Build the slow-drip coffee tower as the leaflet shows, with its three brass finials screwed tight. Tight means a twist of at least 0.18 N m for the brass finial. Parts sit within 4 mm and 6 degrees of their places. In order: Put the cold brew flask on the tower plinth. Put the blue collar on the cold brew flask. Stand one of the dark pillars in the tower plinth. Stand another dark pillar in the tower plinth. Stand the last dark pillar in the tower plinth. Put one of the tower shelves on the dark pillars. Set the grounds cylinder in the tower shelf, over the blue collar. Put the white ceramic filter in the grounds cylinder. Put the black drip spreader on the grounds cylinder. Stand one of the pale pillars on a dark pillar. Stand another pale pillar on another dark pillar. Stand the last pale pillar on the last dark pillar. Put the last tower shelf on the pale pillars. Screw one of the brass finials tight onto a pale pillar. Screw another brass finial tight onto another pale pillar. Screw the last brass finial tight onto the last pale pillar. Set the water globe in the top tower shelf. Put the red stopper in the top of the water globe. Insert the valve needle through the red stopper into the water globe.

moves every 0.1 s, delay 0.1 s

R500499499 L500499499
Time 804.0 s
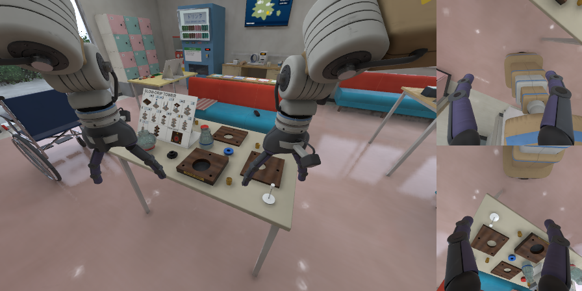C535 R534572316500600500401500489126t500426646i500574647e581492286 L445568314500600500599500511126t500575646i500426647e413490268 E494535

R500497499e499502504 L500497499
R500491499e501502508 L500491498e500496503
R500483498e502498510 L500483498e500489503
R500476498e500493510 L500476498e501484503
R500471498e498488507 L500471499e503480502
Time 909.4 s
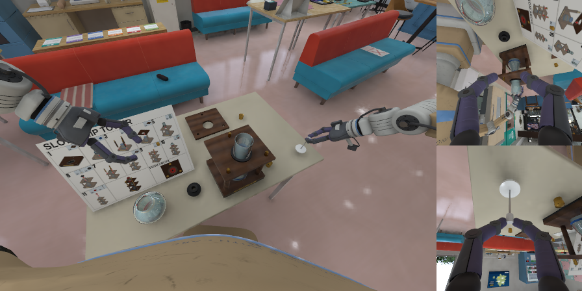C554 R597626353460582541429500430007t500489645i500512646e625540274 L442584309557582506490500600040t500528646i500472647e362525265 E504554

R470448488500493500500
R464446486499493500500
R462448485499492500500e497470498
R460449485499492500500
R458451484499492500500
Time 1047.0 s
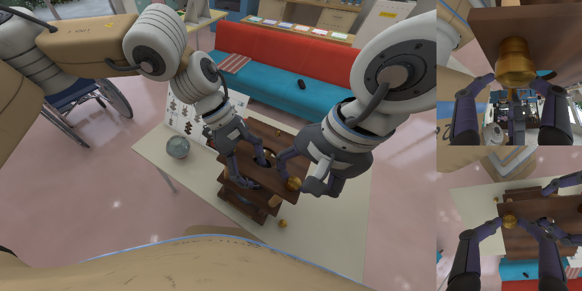C554 R538573281500600500426500567026t500480646i500522646e591485275 L521581290554577465555500584050t500533646i500467647e428526310 E504554

Rt500493500i500506500 Lt500494500i500505500
Ri500503500 Lt500494500i500505500
Lt500494500i500505500
Lt500494500i500505500
Lt500495498i500507498
Lt500486495i500520493
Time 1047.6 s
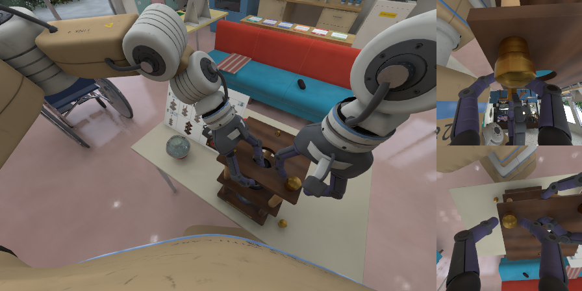C554 R538573281500600500426500567038t500472646i500527646e591485275 L521581290554577465555500584035t500524646i500473647e428526310 E504554

Lt500479491i500532487
R499499499500488500500 Lt500477490i500533486
R499499499500467500500e500500500 Lt500477490i500534486
R499499499500451500500
R499499498500444500500
R499499498500444500500e500499500
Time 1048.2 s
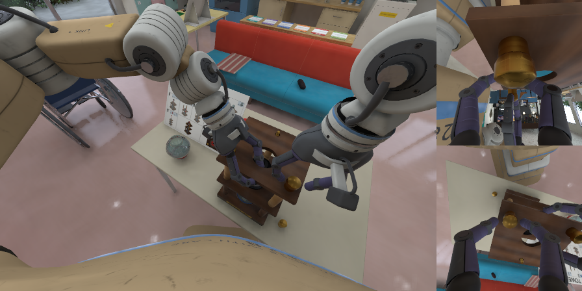C554 R538573281500600500403500524038t500472646i500527646e591485275 L521581290553577465555500584032t500523646i500474646e428526310 E504554

R499499499500444500500
R499499499500444500500
R499499499500444500500
R500499498500444500500e499499499
R499498498501444500500
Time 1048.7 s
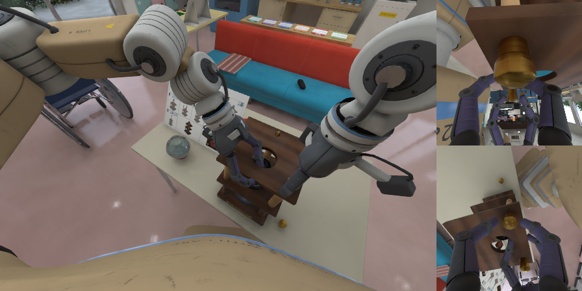C554 R538573281500600500427500431038t500472646i500527646e591485275 L521581290553577465555500583032t500523646i500474646e428526310 E504554

R499498498501443500500
R499499499500444500500
R500499499500443500500e499500499
R499499499501445500500
R499499499501444500500
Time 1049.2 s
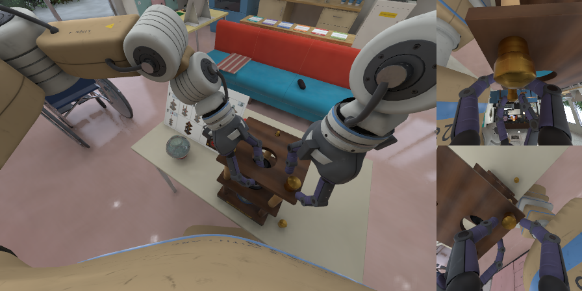C554 R538573281500600500520500402038t500472646i500527646e591484274 L521581290553577465555500583032t500523646i500474646e428526310 E504554

R499499499500444500500
R500499499500444500500e499499499
R500499499501443500500
R499498498501444500500
R499498498500444500500
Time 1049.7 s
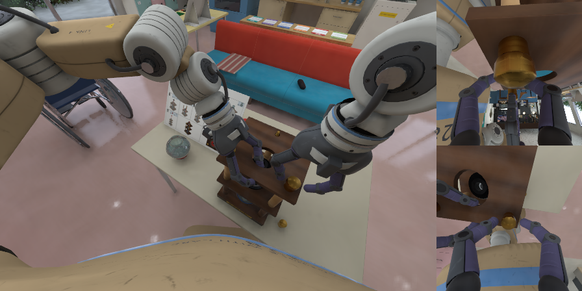C554 R538573281500600500593500464038t500472646i500527646e591484274 L521581290553577465555500583032t500523646i500474646e428526310 E504554

R499499499500443500500e500500500
R499499499500444500500
R499499499500444500500
R499499499500444500500
R499499499501444500500e500500499
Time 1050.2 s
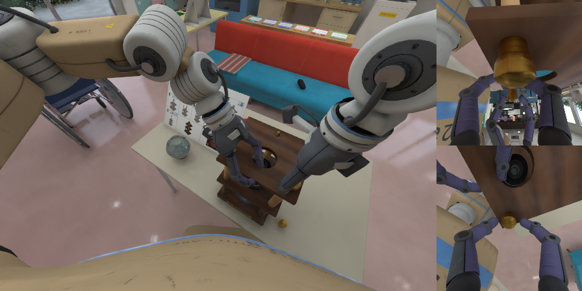C554 R538573281500600499581500559038t500472646i500527646e590484274 L521581290553577465555500584032t500523646i500474646e428526310 E504554

R500499498501443500500
R500499498500444500500
R499498499500444500500e500499501
R499498499500456500500
R499499499500477500500
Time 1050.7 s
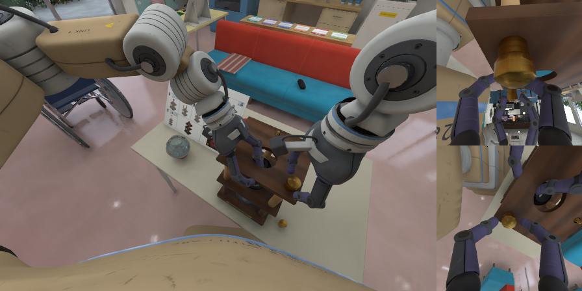C554 R538573281500600500494500600038t500472646i500527646e590484274 L521581290553577465555500583032t500523646i500474646e428526310 E504554

hold
hold
hold
Rt500504500i500496500
hold
Rt500504500i500496500
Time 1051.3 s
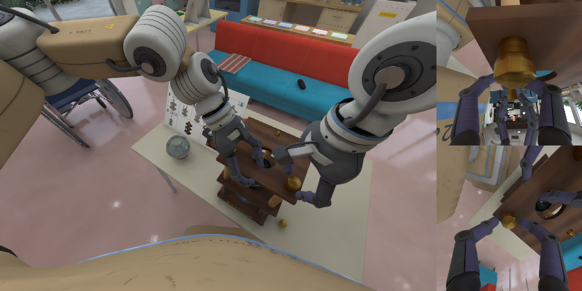C554 R538573281500600500483500598035t500474646i500525646e590484274 L521582290553577465555500583032t500523646i500474646e428526310 E504554

Rt500504500i500496500
Rt500504500i500496500
Rt500504500i500496500
Rt500499500i500496500
Rt500503499i500496499
Rt500512496i500484494
Rt500521492i500473488
R499500498t500523490i500470485
R499503498i500469485
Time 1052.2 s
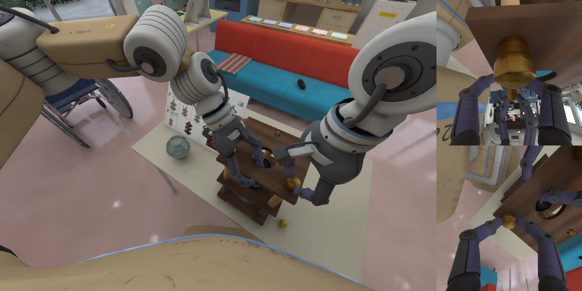C554 R538573281500600500483500599021t500481646i500519646e590484274 L521582290553577465555500584032t500523646i500474646e428526310 E504554

R499504499500512500500t500522490
R500503499500532500500
R500503499500548500500e499502502
R500503499500554500500
R500503499500555500500
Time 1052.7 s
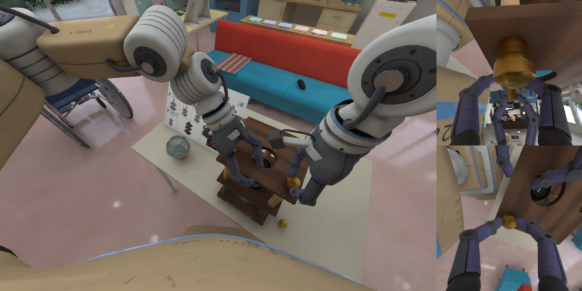C554 R538574281499600500530500595021t500481645i500519646e590484275 L521582290554577465555500584032t500523646i500474646e428526310 E504554

R500503499499555500500e498503502
R500503499499555500500
R500503498500555499500
R500503498500555499500
R500503499500555500500e498502503
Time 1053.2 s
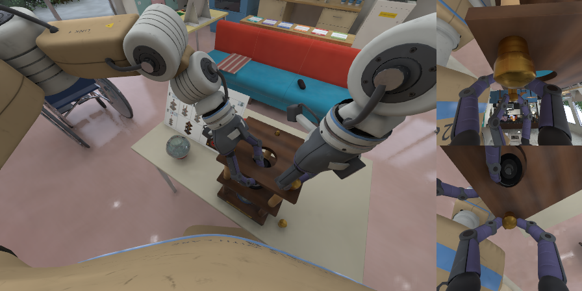C554 R538574281500600500596500529021t500481645i500519646e590484274 L521581290554577465555500584032t500523646i500474646e428526310 E504554

R500503499500556500500
R500503499500556500500
R500503499500555500500e499502503
R500503499500556500500
R500503499499556500500
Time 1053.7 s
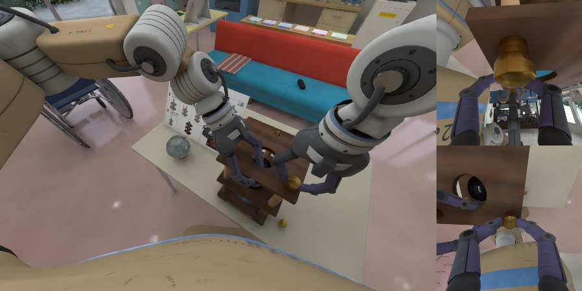C554 R538574281500600501578501437021t500481645i500519646e590484275 L521581290554577465555500584032t500523646i500474646e428526310 E504554

R500503499499555500500e499502503
R501503499500556500500
R501503498500556499500
R500503498500555500500
R500503499499555500500e499502502
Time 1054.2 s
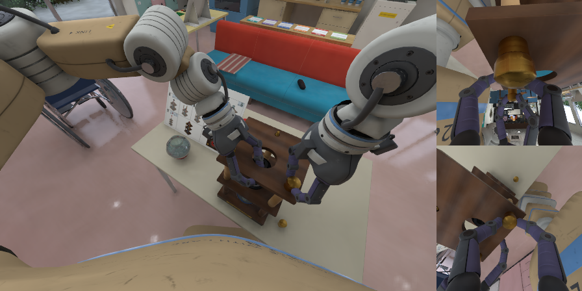C554 R538574281500600500492500400021t500482645i500519646e590484275 L521582290554577465555500584032t500523646i500474646e428526310 E504554

R501503499499556500500
R501503498500555500500
R500503498500556500500
R500503498499556500500e498502502
R500503499499556500500
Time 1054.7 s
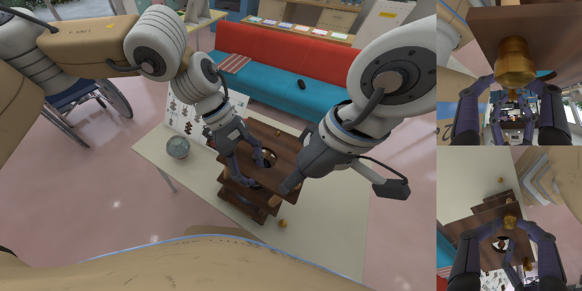C554 R538574281500600500413500451021t500482645i500519646e590485275 L521581290553577465555500583032t500523646i500474646e428526310 E504554

R501503498499555499500
R500503498500555500500
R500503498500555500500
R501502498500544500500e500501501
R500499498499522500500
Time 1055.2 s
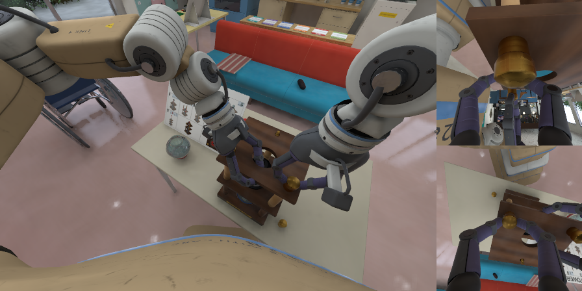C554 R538574281500600500410500543021t500482645i500519646e590485275 L521581290553577465555500584032t500523646i500474646e428526310 E504554

R500498498
R500498499
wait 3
Rt500511496i500483494
Rt500499500i500499500
Rt500498500i500502500
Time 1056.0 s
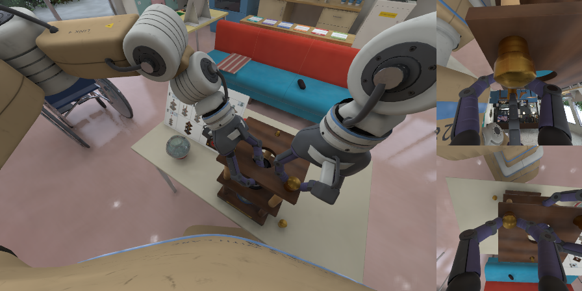C554 R538574281500600500415500553021t500481645i500519646e591484275 L521581290553577465555500584032t500523646i500474646e428526310 E504554

Rt500497500i500504500
Rt500495500i500506500
Rt500494500i500506500
hold
hold
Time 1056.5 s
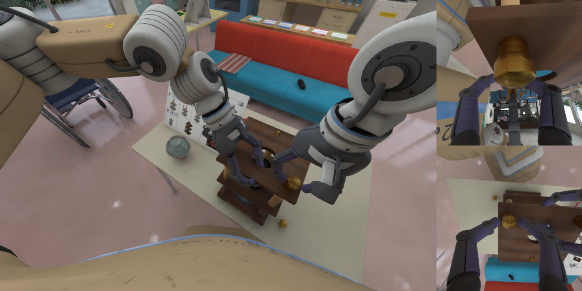C554 R538573281500600499415500553034t500475646i500525646e591484275 L521581290553577465555500584032t500523646i500474646e428526310 E504554

R499499498500489500500
R499499498501468500500
R499499499501452500500
R500499499500447500500e499499499
R500499499500445500500
